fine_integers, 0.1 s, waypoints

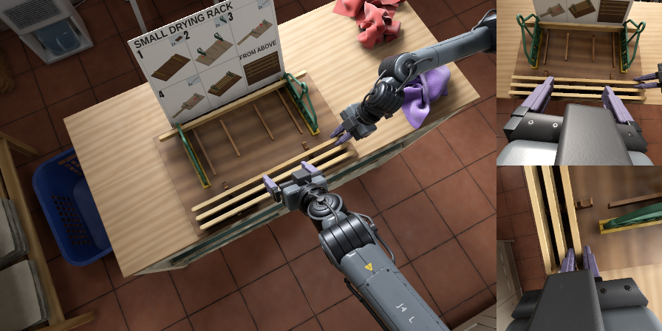R 420 132 921, 21 37 -91, 87 -49 0, 18. L 484 367 1090, 57 -32 -76, -57 -82 -9, 94. Base. Camera 451 585 1880, 15 -23 -96, -83 -56 0
42040,13198,92080,-24756,-14550,-5474,1804,48379,36677,108992,26849,-8984,10377,9400,0,0,0

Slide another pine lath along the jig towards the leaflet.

42055,13176,92105,-24637,-14545,-5670,4,48409,36614,109019,26790,-9122,10320,9400,-16,27,-8
